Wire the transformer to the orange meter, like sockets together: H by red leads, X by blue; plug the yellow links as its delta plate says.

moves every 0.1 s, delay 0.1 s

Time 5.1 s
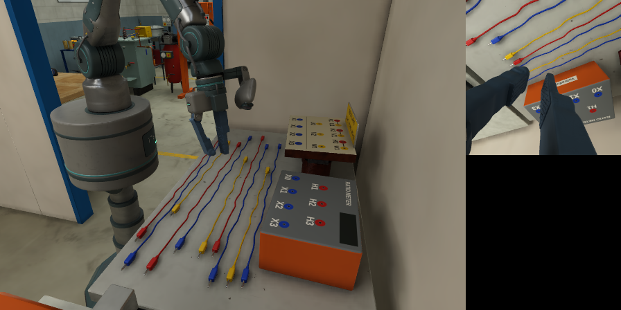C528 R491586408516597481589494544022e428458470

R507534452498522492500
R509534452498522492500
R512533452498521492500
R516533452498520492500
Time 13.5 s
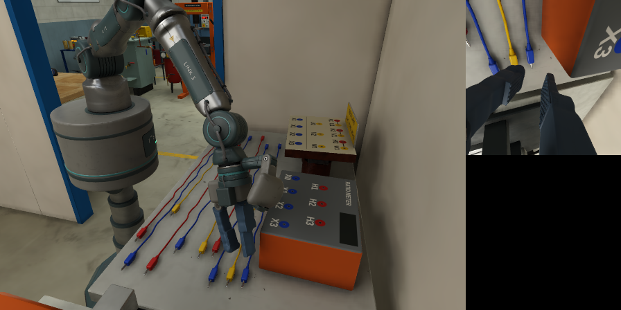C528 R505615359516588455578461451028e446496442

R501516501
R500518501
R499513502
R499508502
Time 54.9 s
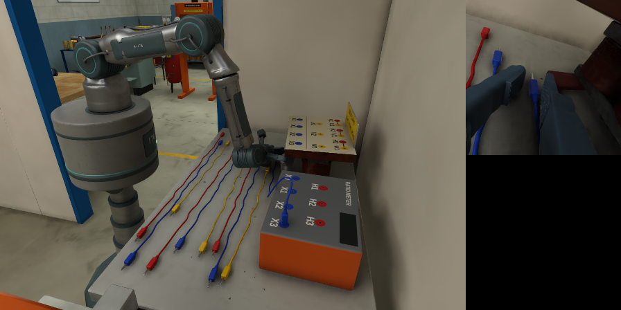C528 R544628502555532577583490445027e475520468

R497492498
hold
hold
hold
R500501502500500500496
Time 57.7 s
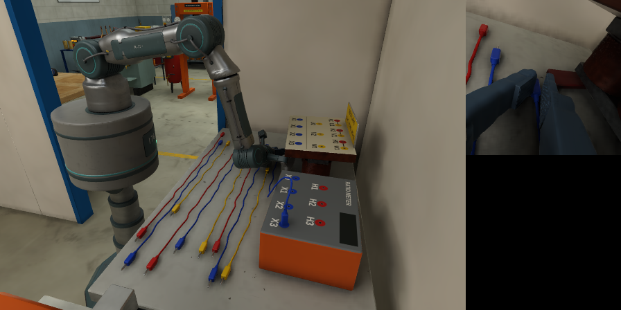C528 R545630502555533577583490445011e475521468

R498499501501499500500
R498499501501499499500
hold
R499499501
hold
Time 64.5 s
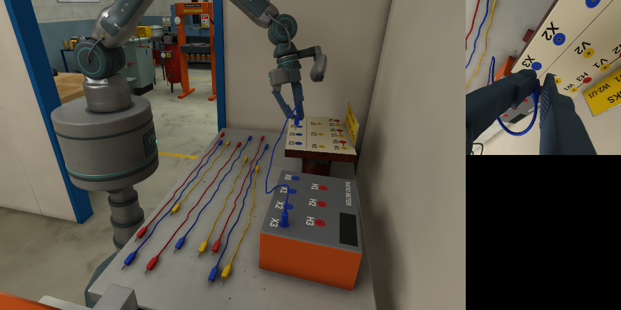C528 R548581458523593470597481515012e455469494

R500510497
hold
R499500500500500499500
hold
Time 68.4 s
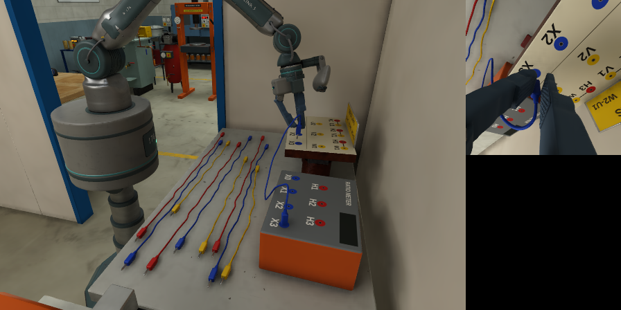C528 R549586457520596478597483515011e458474491

R502506497
R502508496
R501506496
R499504498
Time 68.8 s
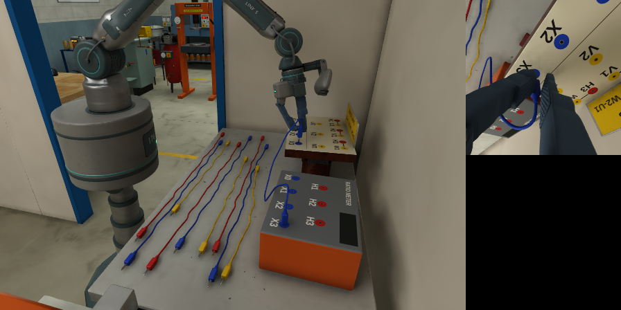C528 R550589455520596478597484515011e459475490

R499504500
R499506501
R499506502
hold
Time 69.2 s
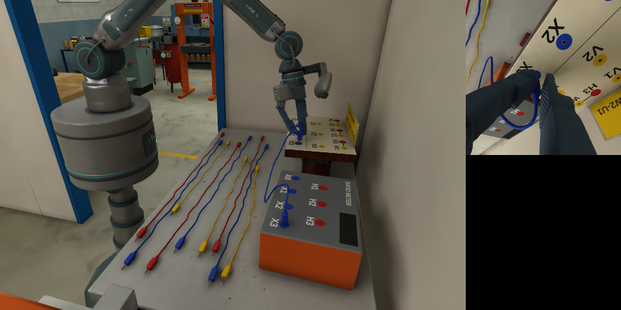C528 R550591455520595478597484515011e460477490

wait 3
R499504501
hold
R499505501
hold
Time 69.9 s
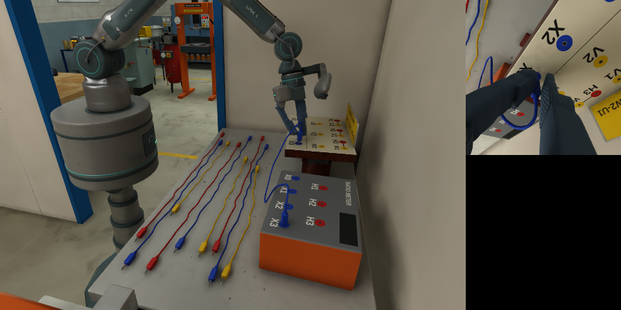C528 R550591455520595477597484515011e461477490

hold
R498495503
R497486505
R497482505
R496482505
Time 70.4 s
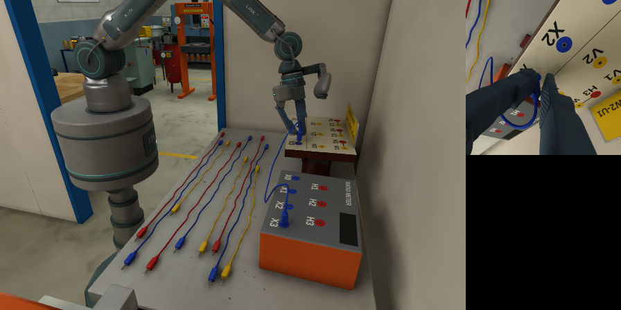C528 R550590456519596478597484515011e460476490

R496491503
hold
hold
hold
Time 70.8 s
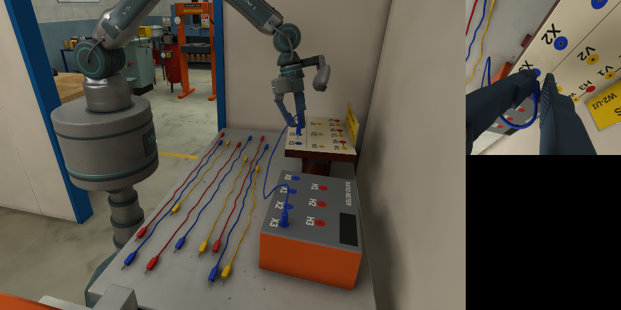C528 R549586457520596478597483515011e458474491

hold
hold
hold
hold
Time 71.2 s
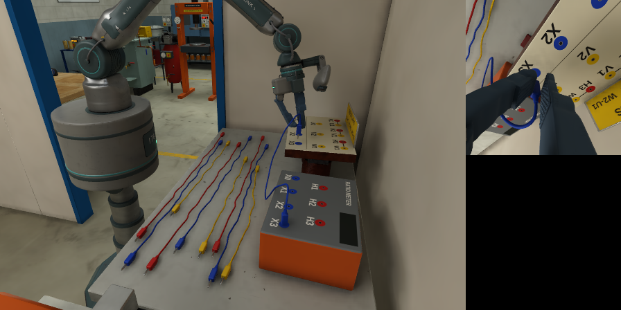C528 R549586457520596478597483515011e458474491

hold
R500503501
R501506500
R502507499
R501505498
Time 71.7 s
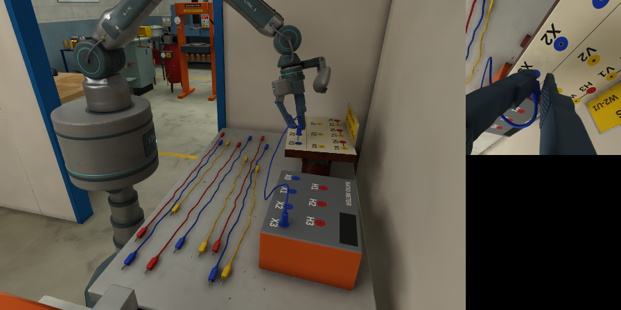C528 R550588457520596478597484515011e459475491

R499504499
R498504500
R498505501
R499507501
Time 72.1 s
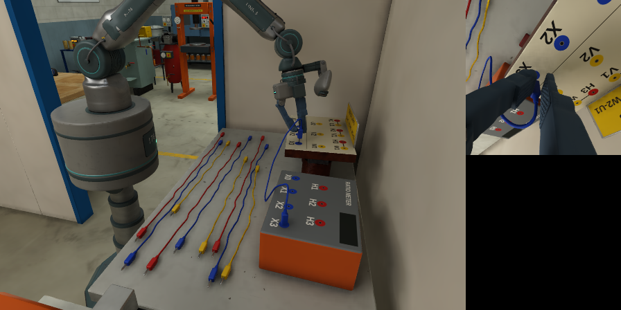C528 R550589456520595478597483515011e460476490

R499504501
hold
hold
R499503501
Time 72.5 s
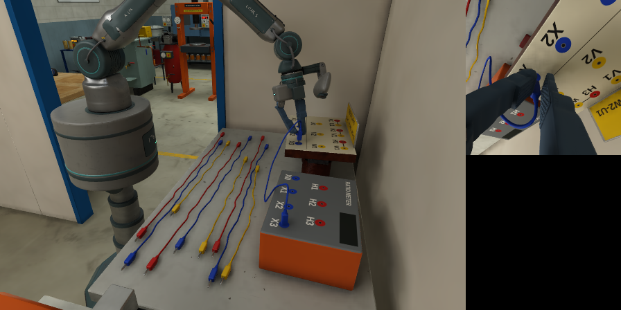C528 R550591456520595477597484515011e460477490

R499503501
R499503501
hold
hold
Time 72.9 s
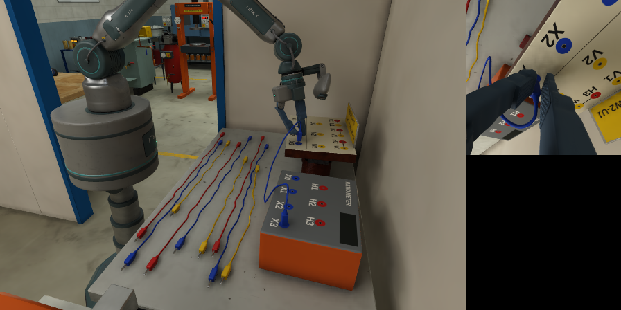C528 R550592456520595478597484515011e461477490

hold
R499505501
R499510501
R499513501
R499516501
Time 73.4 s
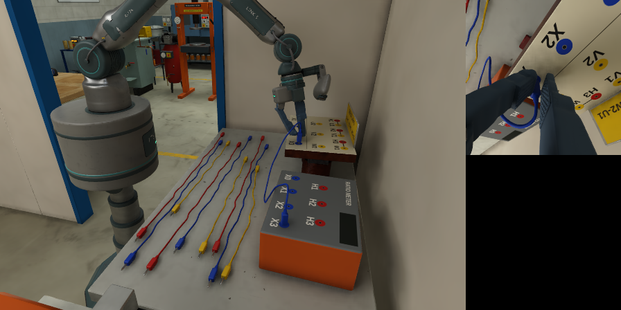C528 R550592456520595477597483515011e461477490

R499517501
R499517501
hold
hold
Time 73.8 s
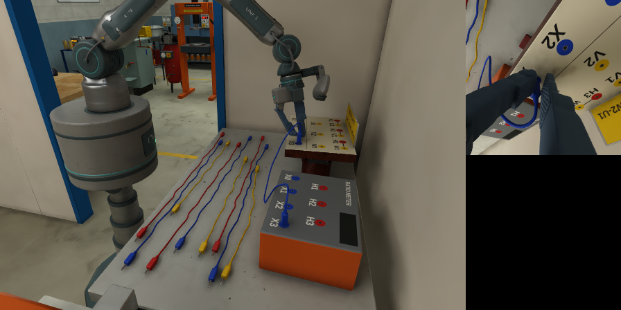C528 R550593456520595476597483515011e462478490

R499510501
R499505501
R500502501
R500500501
hold
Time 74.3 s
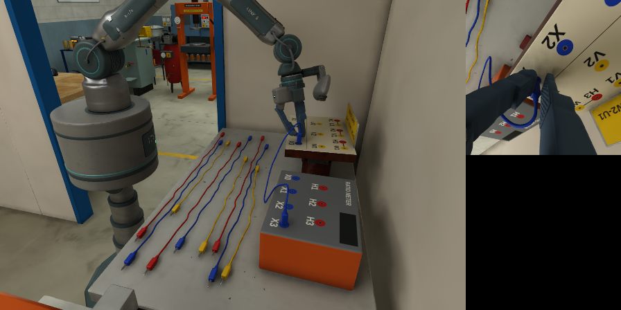C528 R550593456519595477598484515011e461478490

hold
R498498501500500500500
hold
hold
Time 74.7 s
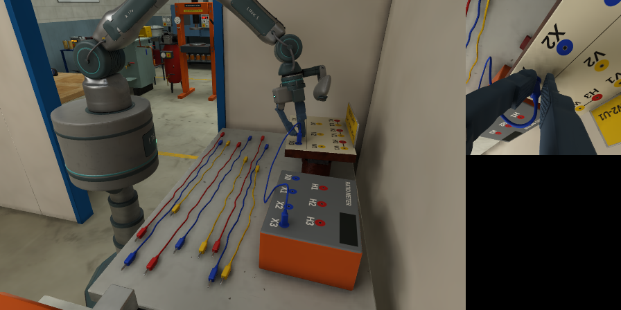C528 R550593456519596478598484515011e461478490

hold
R499498501500500499510
R500499501500500499508
R500500501
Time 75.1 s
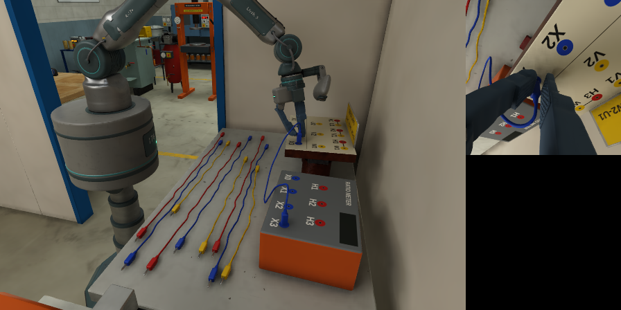C528 R550593456519595478597484515011e461477490

hold
hold
hold
hold
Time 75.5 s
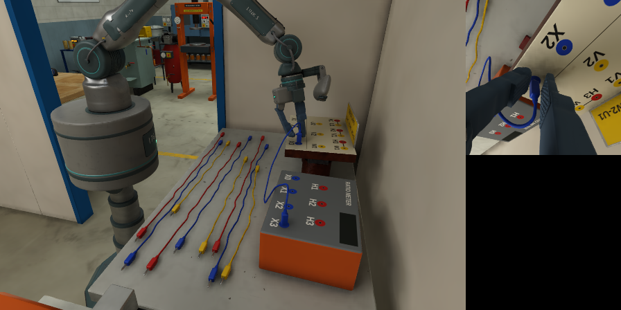C528 R550593456520595478597484515019e461477490

hold
hold
R499498501
R499496500
R499492499496500499500
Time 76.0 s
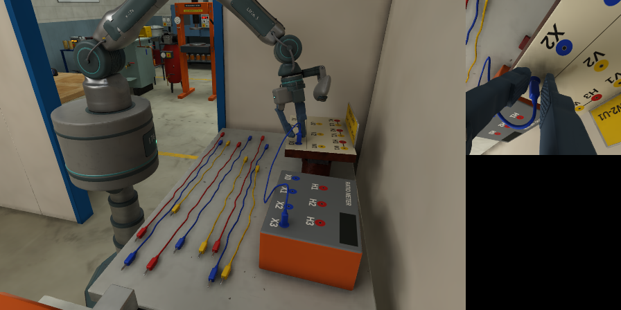C528 R550593456520595478597484515019e461477490

R499490498493501499500
R498490498492501499500
R498492498493501499500
R498495499496501499500
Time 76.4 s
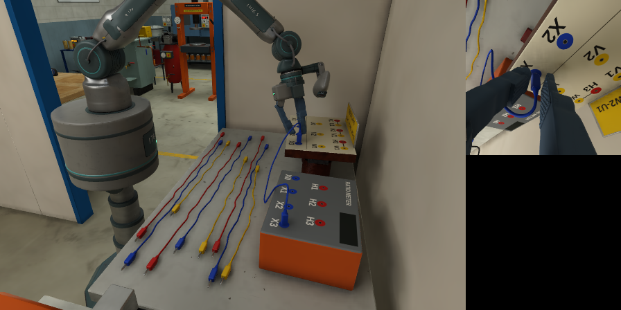C528 R550590455520593469597484516019e460476492

hold
hold
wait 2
R499498501500500500481
hold
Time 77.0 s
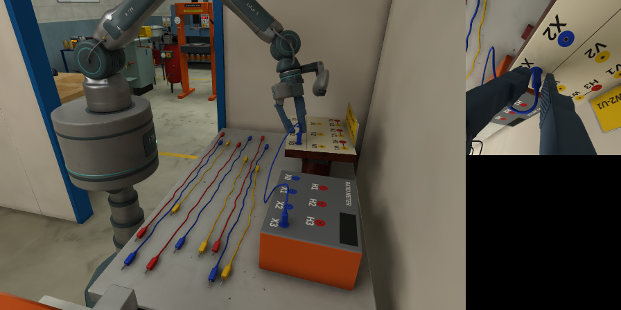C528 R550589454521592467597484515019e460475493

hold
R499499501
hold
hold
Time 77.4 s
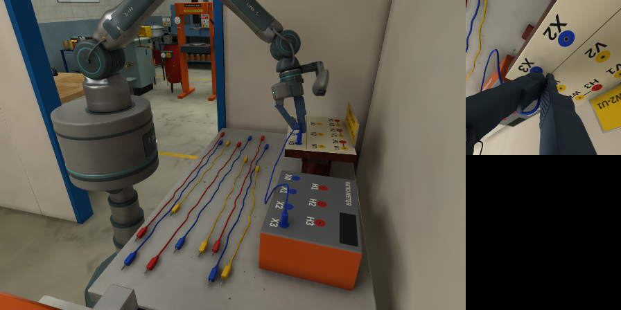C528 R550589454521592467597483515001e460475493

hold
hold
hold
hold
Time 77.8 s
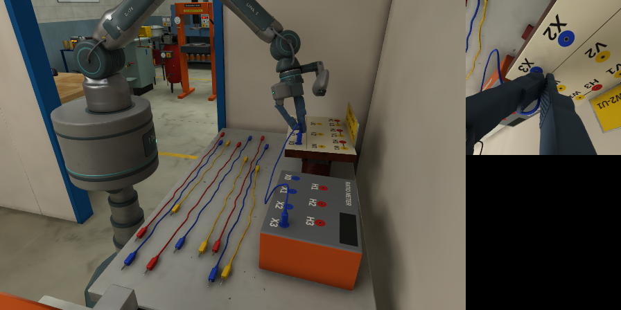C528 R550589454521592467597483515001e460475493

hold
hold
R499499501500500500515
hold
hold
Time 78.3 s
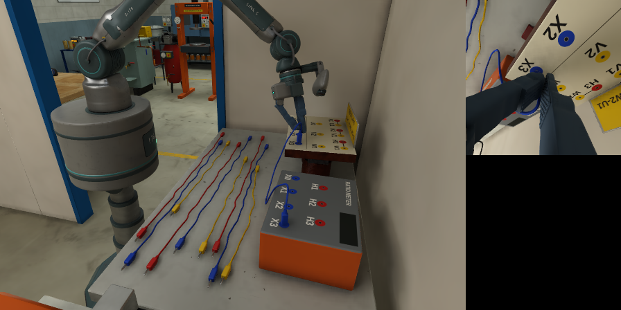C528 R550589454521592467597483515001e460475493

hold
hold
hold
R499499501500499501500
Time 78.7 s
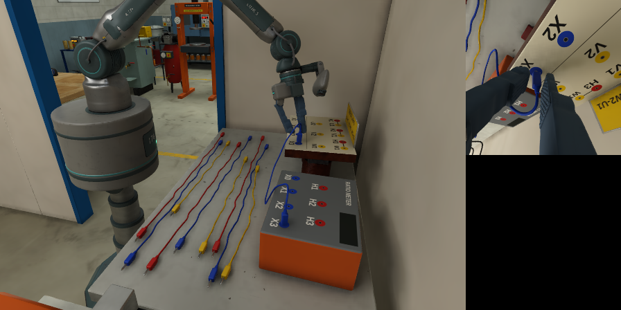C528 R550589455521592467598483515021e460475493

R499501501499499504500
R499504500499500508500
R499506500499500510500
R499506500500500509500
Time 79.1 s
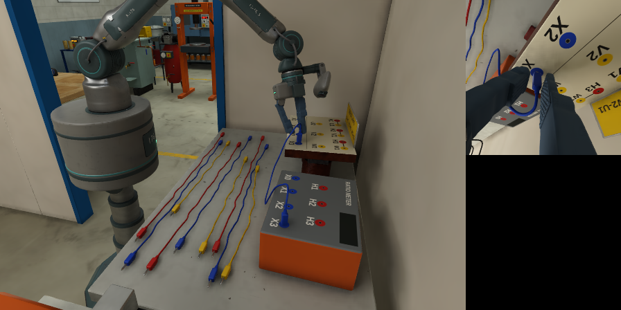C528 R550590454516593467598489516021e462478493

R498505500500500505500
R497504500500500502500
hold
hold
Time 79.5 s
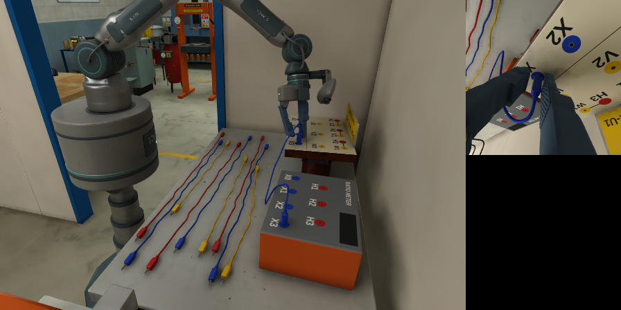C528 R550593454507594467599498516021e465482493

R499499501499500500479
hold
hold
hold
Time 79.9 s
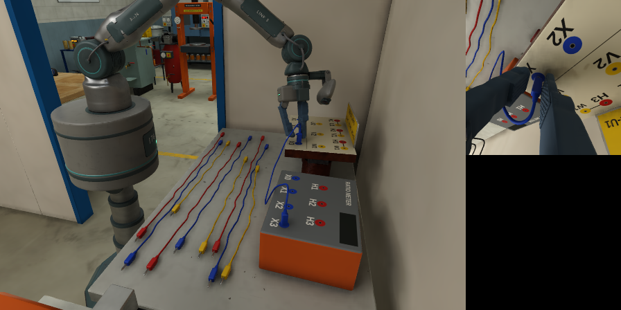C528 R550593454507594466599498516021e466482493

hold
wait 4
R499499501
R499503501
R498507501
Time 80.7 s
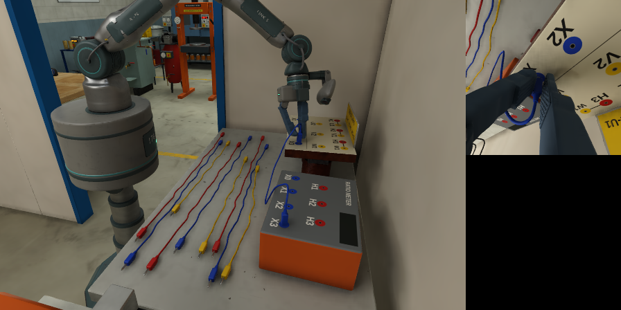C528 R550593454507594466599498516011e466482493

R498511501
R498515501501500500500
R499517500
R499516500
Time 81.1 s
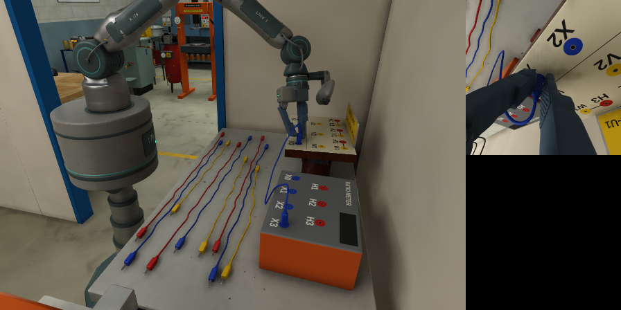C528 R549594454508593465599498516011e466483493

R499514500
R499513500
R499508500
R499502500
R499499500
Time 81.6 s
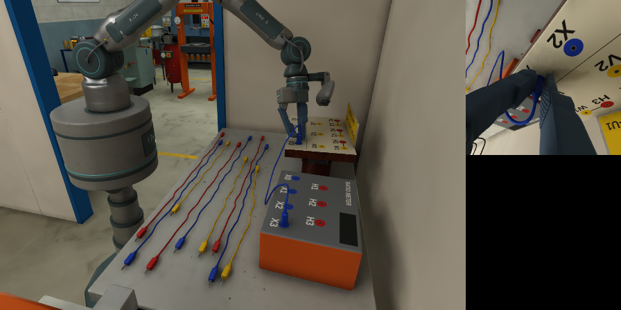C528 R549594454507594465599498515011e466484493

R499497501
hold
hold
R499497501500500499513
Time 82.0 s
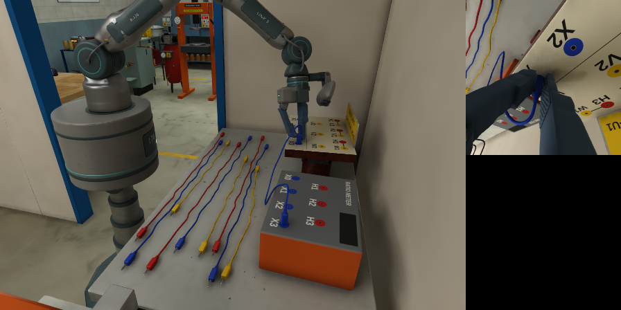C528 R549594454507594466599498515011e466483493

hold
hold
hold
R499499501
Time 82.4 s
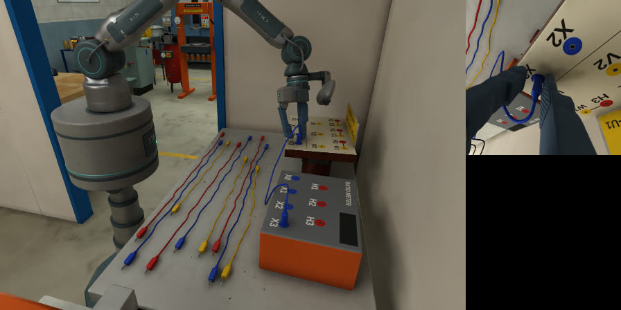C528 R550594454508594466599498515024e466482493

R500499501
R500494501499499501500
R499485503498497503500
R498472504497493505500
R498460505495489508500
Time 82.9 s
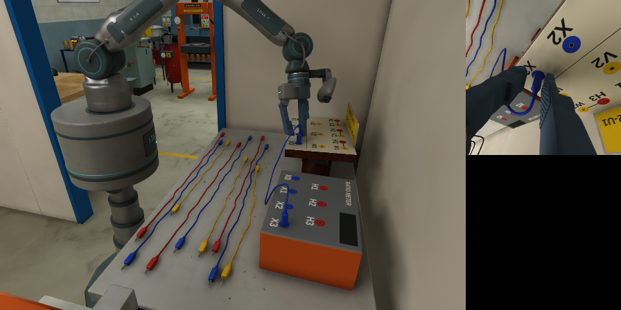C528 R550591455506594465598501518024e465482493

R498454502493487511500
R497456498492485513500
R492467487492484514500
R482484472492483516500
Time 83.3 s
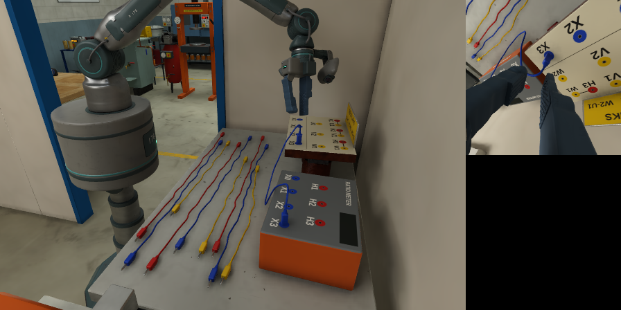C528 R549573455499590457591518537024e463478497

R471497461492481518500
R463501458492479520500
R460500461492478522500
R460499463493478523500
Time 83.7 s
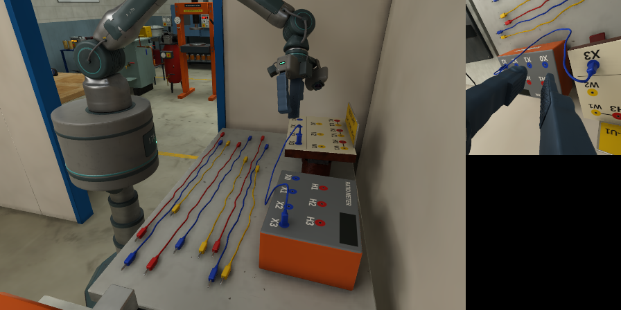C528 R537572439490583446569545556024e461476493

R461501465494478524500
R462502464494478524500
R464503465494479525500
R465504465495479525500
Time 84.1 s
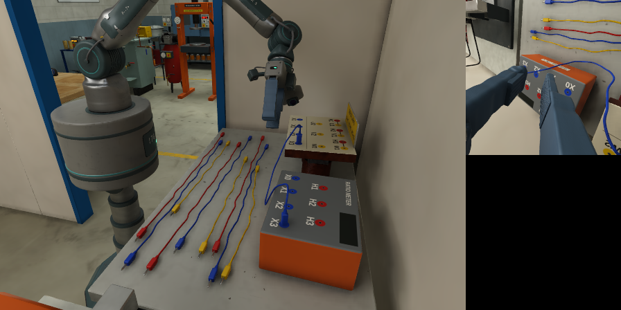C528 R521573424482573435529568568024e457473489

R467506465496479526500
R468507464497479526500
R470510464497480526500
R472513464497480526500
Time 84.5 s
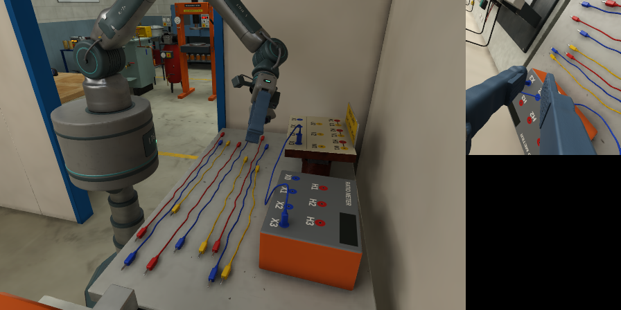C528 R508576409478562425482573566024e455473484

R474517464497481527500
R476519463498481527500
R478522463498481527500
R479525463499481527500
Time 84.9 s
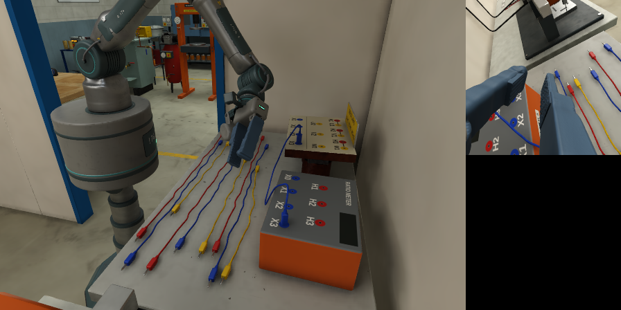C528 R498584393478552417439558553024e456478476

R481530464499482527500
R483534465499482526500
R485539468499483526500
R487544471499483525500
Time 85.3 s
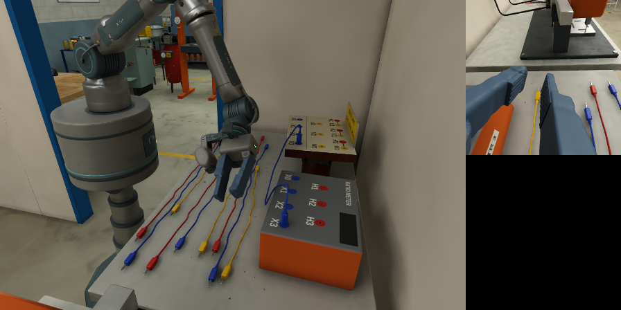C528 R490597378481543412410528533024e458488464

R489547477499485522500
R492545484499487519500
R495537491499490514500
R497528496500493509500
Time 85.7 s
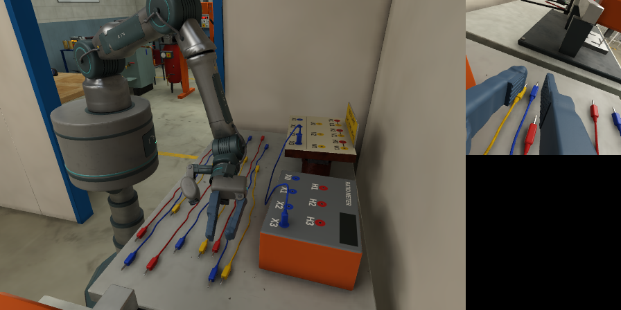C528 R486616368487537408401498514024e461505454

R498519499500496506500
R498512501500498503500
R499506501500499501500
hold
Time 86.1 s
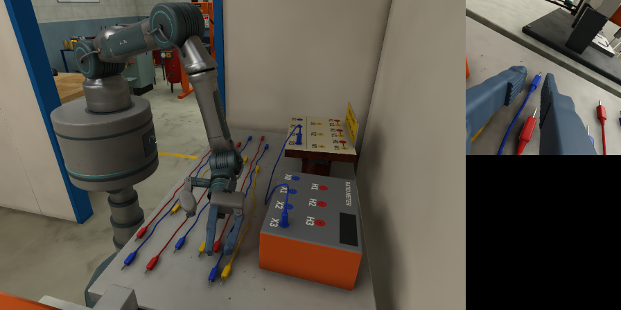C528 R486624368489536408401490508024e462513451

hold
hold
R499503501
R500509500
R500511499
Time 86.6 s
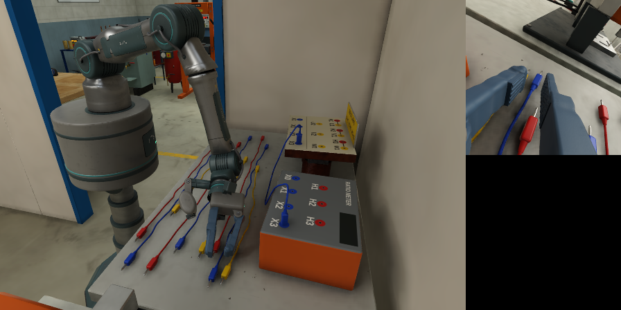C528 R486625367489536408401490508024e463514451

R499508499
R498504497
R496502494
R496500491
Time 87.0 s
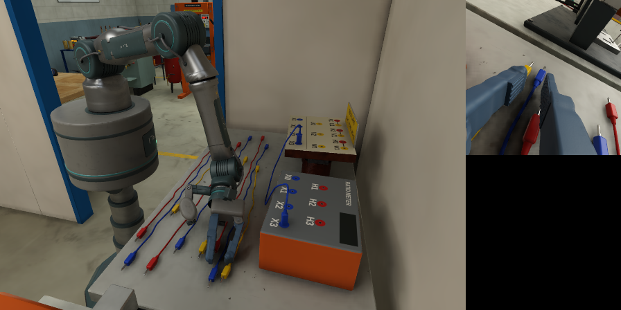C528 R486629366489536408401490508024e463518450

R496499490
R496499490
R497499492
R498500495
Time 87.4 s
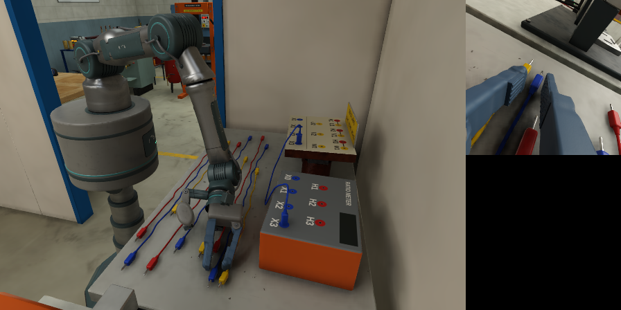C528 R484629362489536408401491508024e461519447

R498500497
hold
hold
R498500500
